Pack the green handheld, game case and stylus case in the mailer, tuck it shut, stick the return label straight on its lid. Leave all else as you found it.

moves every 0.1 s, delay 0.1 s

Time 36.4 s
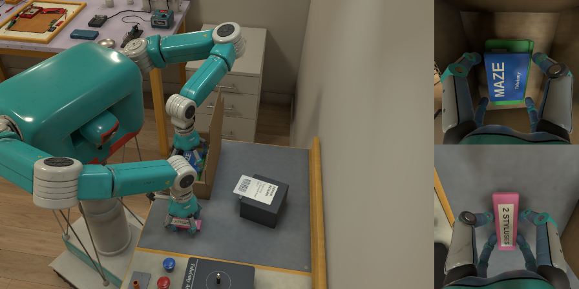C543 R477728413500600500581500559047t500470622i529500622m500530622r471500622e417648382 L480719470508600499582494557102t500558623i557500623m500443623r444500623e510646531

R499463514 L501461508i495500500m500504500r505500500
R501463524500500499500 L504465522t500499500m500503500
R502466533500501498500 L507474537t500499500i496500500m500504500r504500500
R502474541499501497500e507481523 L508483546t500497500
R502481546499500497500 L508488549t500496500i495500500m500504500r505500500
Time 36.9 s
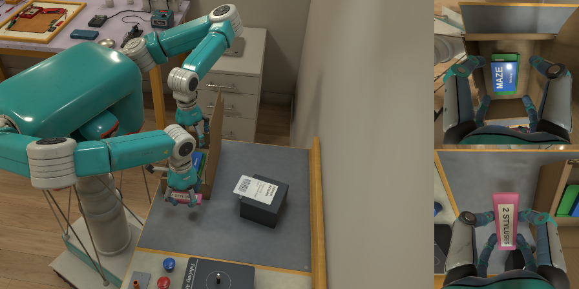C543 R478711427504600499581497558047t500470622i529500622m500530622r471500622e418637389 L482704485508600498582494558091t500554623i551500623m500449624r450500623e507638551

R502489547499500498500 L509490549t500495500i496500500m500504500
R502495545500501498500 L509491546i495500500m500504500r505500500
R501498532 L506493532500499500500t500497500i495500500m500504500r504500500
R501499517500500499500 L502496517t500497500m500504500
R501499509500500499500 L501498509t500497500i498500500
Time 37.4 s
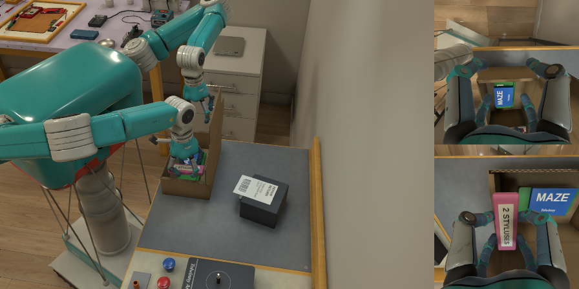C543 R479708447507600498582496558047t500470622i529500622m500530622r471500622e423635401 L486700505509600498581494558080t500548623i544500623m500454624r455500623e500639576

R500499509 L502497509t500496500
R500499510500500499500e501497507 L501497510t500499500i497500500m500502500r503500500
R500499509 L501497508500501500500t500495499i491500499m500509499r509500499e498509509
R500499509 L501497507t500498500i497500500m500503500r503500500e504521509
R500499510 L502498509i502500500m500499500r498500500e505528510
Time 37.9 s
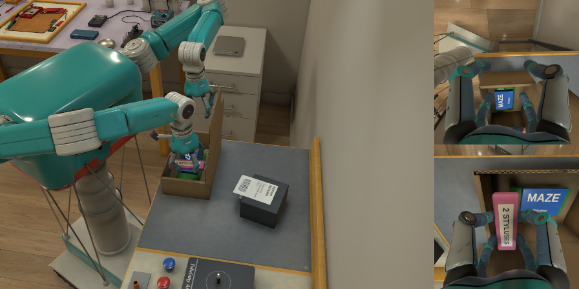C543 R480708452508600498581495558047t500470622i529500622m500530622r471500622e424634405 L488699511508600499582494557069t500543623i539500623m500460623r461500623e498643582

R500498510500500499500 L502498510m500496500e503526510
R500498509 L502497510e500520509
R500499507 L501497507e500515507
Re503509497 L500498504
Re504515492
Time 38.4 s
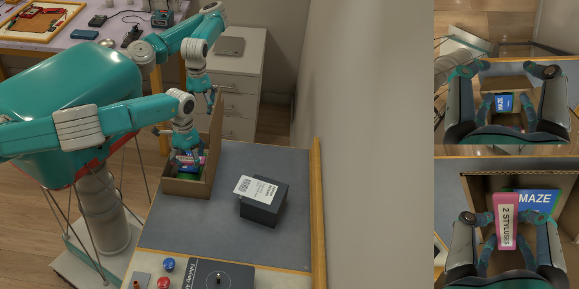C543 R480708456508600499581494558047t500470622i529500622m500530622r471500622e426636407 L488699515508600499581494558073t500543623i543500623m500457623r457500623e499653586

R500499507e506516498 L502497505t500498500i497500500m500503500r503500500
R501500525e509513514 L509495518t500494499i491500499m500509499r509500499
R501500531e510511521 L511495524t500498500i497500500m500503500r503500500
R500499519e506511510 L505496514i501500500m500501500
Rt500514495i479501492m499478491r522501491e504514498 L501498502i503500500m500497500
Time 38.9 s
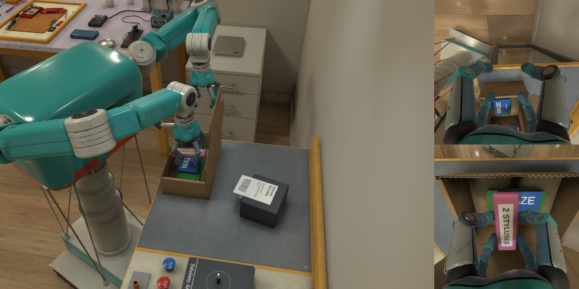C543 R480708465508600498581494558047t500470622i529500622m500530622r471500622e430643412 L492697522508600499582494557066t500540623i539500623m500461623r461500623e490648594

R501499501i479501492m499478491r522501491e503513497 L502499496t500498500i497500500m500503500r503500500
R500499510i479501492m499478491r522501491e504510505 L503501490t500494499i490500499m500509499r509500499
R500499514i479501492m499478491r522501491e504508509 L503501487t500499500i498500500m500502500r502500500
R500499507i479501492m499478491r522501491e502505504 Lt500499500m500499500r499500500
R499499502i479501492m498478491r522501491 L500499498
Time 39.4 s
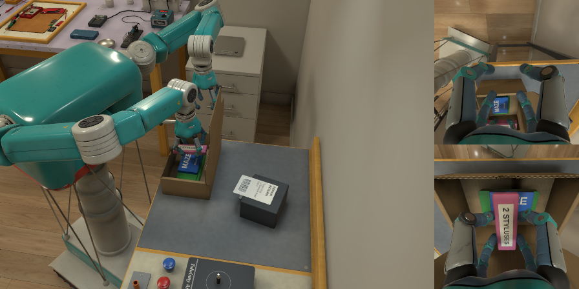C543 R481709468508600498582494557047t500470622i529500622m500530622r471500622e431648413 L493698517508600499582494557060t500538623i536500623m500464623r464500623e495651590

Ri479501492m498478491r522501491
Ri479501492m498478491r522501491
Ri479501492m498478491r522501491
Ri479501492m498478491r522501491
R500499500i479501492m498478491r522501491
Ri479501492m498477491r522501491
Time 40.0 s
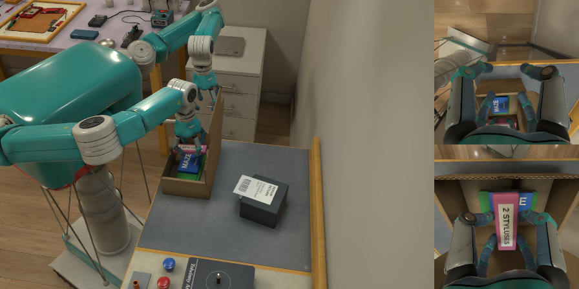C543 R481709469508600499582494558047t500470622i529500622m500530622r471500622e431648413 L493698517508600499582494558062t500538623i538500623m500462623r462500623e495651590

Ri479501492m498477491r522501491
Ri479501492m498478491r522501491
Ri479501492m498478491r522501491
R499499500i479501492m498478491r522501491
R502501496i479501492m498478491r522501491
R505505492i479501492m498478491r522501491
R504514493i479501492m498478491r522501491
R501522497i479501492m498478491r522501491
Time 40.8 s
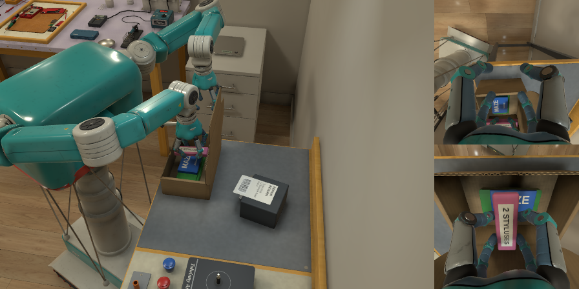C543 R483711466508600498582494557047t500470622i529500622m500530622r471500622e432650412 L493698517508600499582494558062t500538623i538500623m500462623r462500623e495651590

R499522500t500514496i479501492m498478491r522501491
R499516501i479501492m498478491r522501491
R499511501i479501492m498478491r522501491
R499509500t500512496i482501493m498481493r519501492
R500506500t500505499i492501498m499492498r508501498
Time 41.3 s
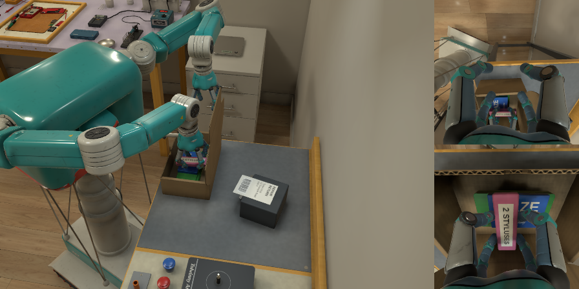C543 R483721466508600498582494558047t500470623i529500622m500530622r471500622e433656412 L493698517508600499582494558062t500538623i538500623m500462623r462500623e495651590

Rt500499500i501500500m500501500r499500500
Rt500498500i502500500m500502500r498500500
Rt500497500i503500500m500502500r497500500
Rt500496500i503500500m500503500r497500500
Rt500496500i503500500r497500500
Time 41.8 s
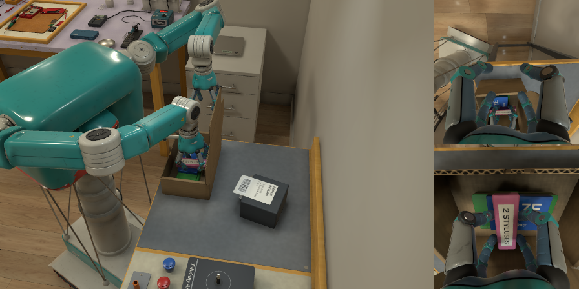C543 R483722466508600498582494558052t500468622i531500622m500533623r468500623e433656412 L493698517508600499582494558062t500538623i538500623m500462623r462500623e495651590

Rt500496500i503500500
Rt500496501
hold
Rt500495501i505500501m500502500r498500500
R499492500t500492501i507500501m500504500r496500500
